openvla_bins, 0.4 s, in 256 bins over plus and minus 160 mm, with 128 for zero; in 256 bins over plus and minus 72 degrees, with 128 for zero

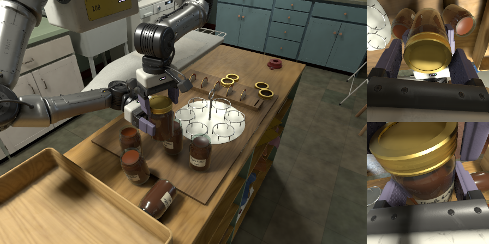R -66 0 736, 79 49 -36, -60 50 -63, 72. L -65 -54 691, 1 78 63, -83 36 -44, 76. Base. Camera 658, 0 -78 -62

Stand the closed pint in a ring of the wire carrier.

128 128 128 128 128 128 163 128 128 128 128 64 77 207 128 128 128
